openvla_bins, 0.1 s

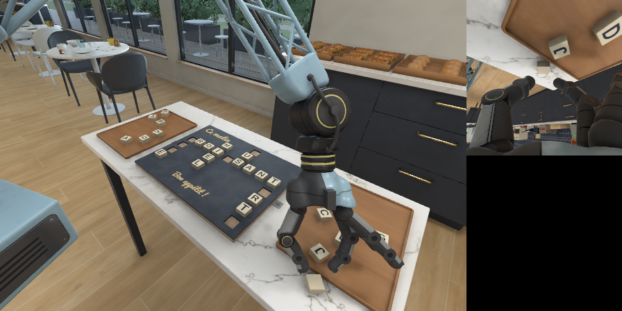R 163 200 443, 4 99 9, 100 -4 -2, 35, tips 0 -30 176, 30 125 157, 0 28 178, -30 124 157. Camera 485, 1 -81 -58

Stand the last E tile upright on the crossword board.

128 134 129 128 135 133 59 128 128 128 128 128 128 128 128 128 128 128 128
